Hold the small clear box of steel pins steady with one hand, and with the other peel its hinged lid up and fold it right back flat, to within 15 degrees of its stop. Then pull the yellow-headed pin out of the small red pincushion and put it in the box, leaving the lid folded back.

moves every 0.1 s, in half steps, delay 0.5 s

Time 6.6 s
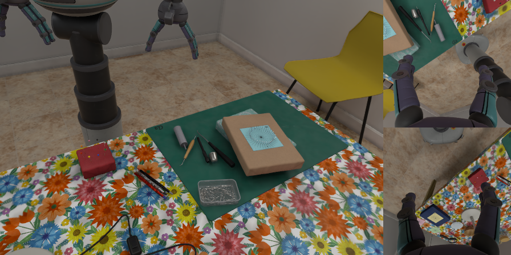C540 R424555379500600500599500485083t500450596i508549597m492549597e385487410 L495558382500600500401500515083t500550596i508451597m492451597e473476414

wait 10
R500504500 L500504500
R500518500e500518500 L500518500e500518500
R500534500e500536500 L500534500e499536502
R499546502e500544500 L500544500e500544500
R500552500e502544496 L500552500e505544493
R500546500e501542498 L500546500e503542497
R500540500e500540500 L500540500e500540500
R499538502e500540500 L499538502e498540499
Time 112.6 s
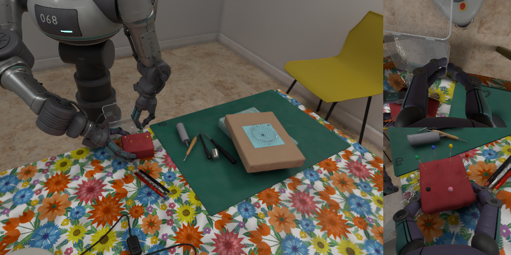C540 R472614365581557513516500401059t500465596i508535598m492535596e399574397 L476618392479598497584520551000t500504596i508496596m492496597e474522384

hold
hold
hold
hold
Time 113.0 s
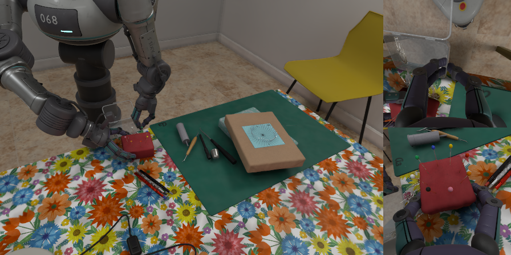C540 R472614365581557513516500401059t500465596i508535598m492535596e399574397 L476618392479598497584520551000t500504596i508496596m492496597e474522384

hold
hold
Li500514491
hold
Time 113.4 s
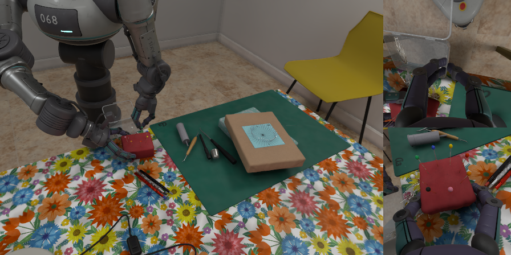C540 R472614365581557513516500401059t500465596i508535598m492535596e399574397 L476618392479598497584520551000t500504596i508496596m492496597e474522384

hold
hold
hold
hold
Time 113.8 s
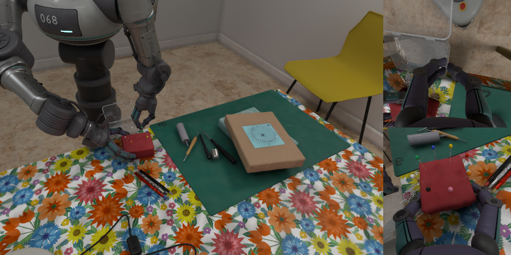C540 R472614365581557513516500401059t500465596i508535598m492535596e399574397 L476618392479598497584520551000t500504596i508496596m492496597e474522384

hold
hold
hold
hold
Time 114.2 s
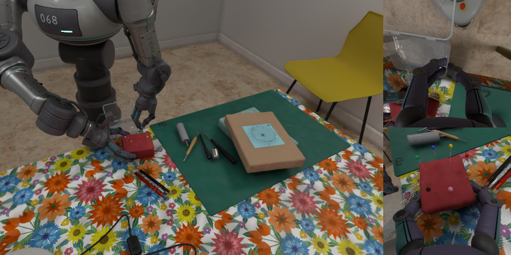C540 R472614365581557513516500401059t500465596i508535598m492535596e399574397 L476618392479598497584520551000t500504596i508496596m492496597e474522384

hold
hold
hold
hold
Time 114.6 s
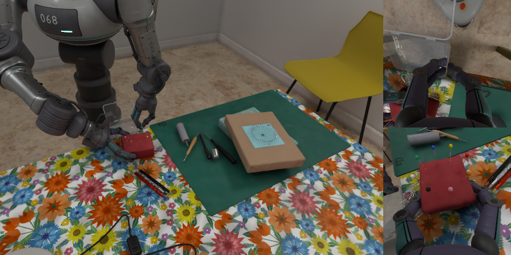C540 R472614365581557513516500401059t500465596i508535598m492535596e399574397 L476618392479598497584520551000t500504596i508496596m492496597e474522384

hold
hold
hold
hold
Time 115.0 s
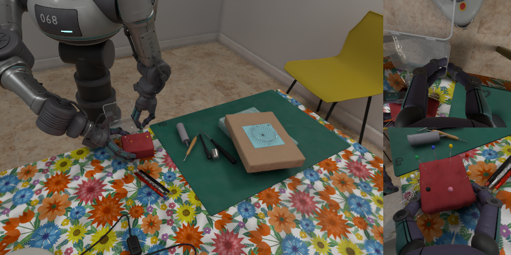C540 R472614365581557513516500401059t500465596i508535598m492535596e399574397 L476618392479598497584520551000t500504596i508496596m492496597e474522384

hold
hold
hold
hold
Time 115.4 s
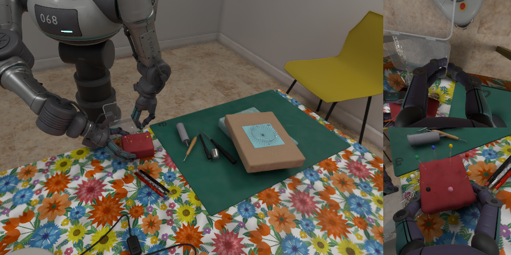C540 R472614365581557513516500401059t500465596i508535598m492535596e399574397 L476618392479598497584520551000t500504596i508496596m492496597e474522384

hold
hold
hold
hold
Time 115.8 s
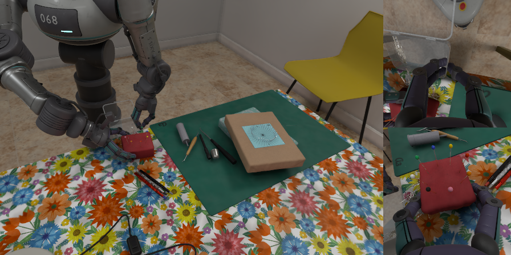C540 R472614365581557513516500401059t500465596i508535598m492535596e399574397 L476618392479598497584520551000t500504596i508496596m492496597e474522384

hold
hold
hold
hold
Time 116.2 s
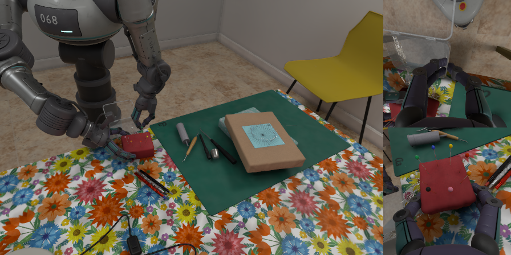C540 R472614365581557513516500401059t500465596i508535598m492535596e399574397 L476618392479598497584520551000t500504596i508496596m492496597e474522384

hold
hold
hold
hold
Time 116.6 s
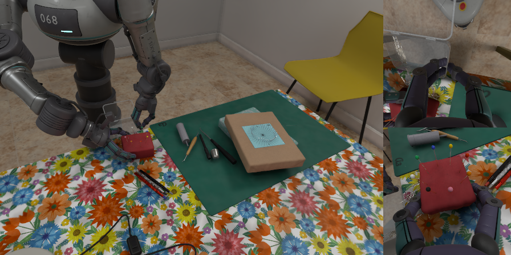C540 R472614365581557513516500401059t500465596i508535598m492535596e399574397 L476618392479598497584520551000t500504596i508496596m492496597e474522384

R498500506500498500500 Li500513493m500514493
R495500511500494500500
R493500510500494500500
R493500510500494500500
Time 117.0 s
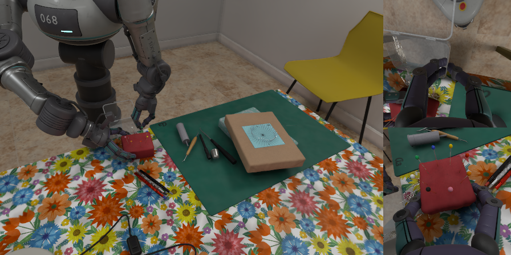C540 R472614365581557513516500401059t500465596i508535598m492535596e399574397 L476618392479598497584520551000t500504596i508496596m492496597e474522384

R497500507
hold
hold
hold
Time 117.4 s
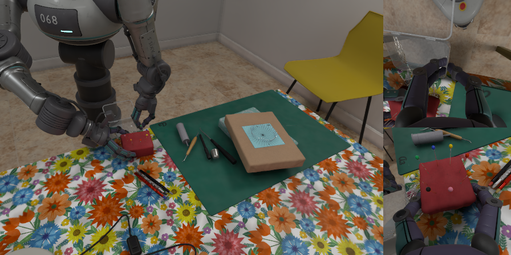C540 R472614367580557515519500402059t500465596i508535598m492535596e398575397 L476618392479598497584520551000t500504596i508496596m492496597e474522384

hold
hold
hold
hold
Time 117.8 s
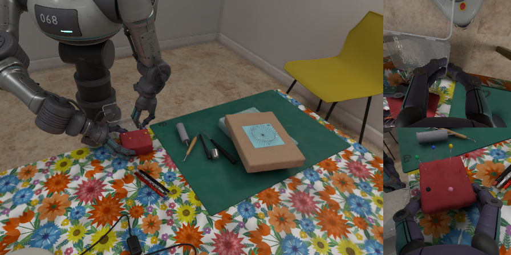C540 R471614368580557517521500402059t500465596i508535598m492535596e397575397 L476618392479598497584520551000t500504596i508496596m492496597e474522384

hold
hold
R496500505500506500500
R490500513500514500500
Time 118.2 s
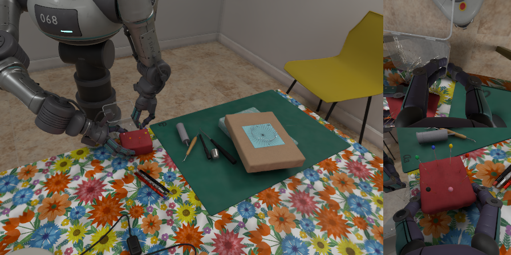C540 R471614368580557517521500402059t500465596i508535598m492535596e397575397 L476618392479598497584520551000t500504596i508496596m492496597e474522384

R487502516500516500500
R486502518500516500500
R487500516500516500500
R488500512500514500500
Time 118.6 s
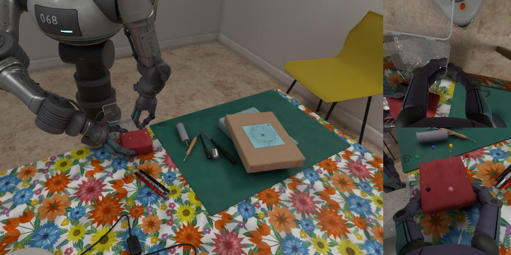C540 R471614368580557516520500402059t500465596i508535598m492535596e397575397 L476618392479598497584520551000t500504596i508496596m492496597e474522384

R492500508
hold
hold
hold
